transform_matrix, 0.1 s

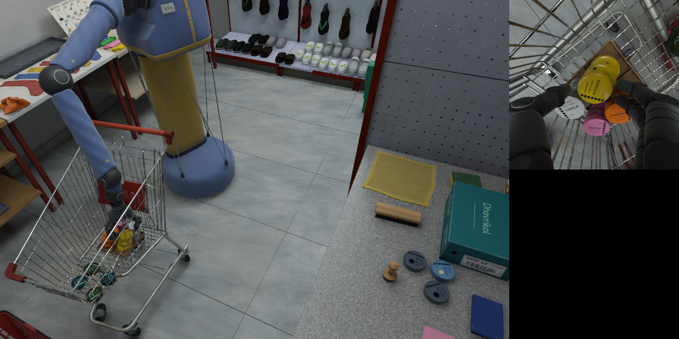R 605 -741 531, -2 -12 -99, -23 -97 12, 79, tips 0 -51 176, 15 50 178, -15 50 178. Base. Camera 1831 -864 1893, -58 44 -69, 64 77 -5
matrix: 0.972 -0.232 -0.021 0.605 -0.233 -0.965 -0.116 -0.741 0.007 0.117 -0.993 0.531; gripper: 0.079; thumb: 0.000 -0.051 0.176; index: 0.015 0.050 0.178; middle: -0.015 0.050 0.178
base: 0.000 0.000 0.000

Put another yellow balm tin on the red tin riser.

matrix: 0.972 -0.233 -0.017 0.607 -0.234 -0.965 -0.116 -0.743 0.010 0.117 -0.993 0.523; thumb: 0.000 -0.051 0.177
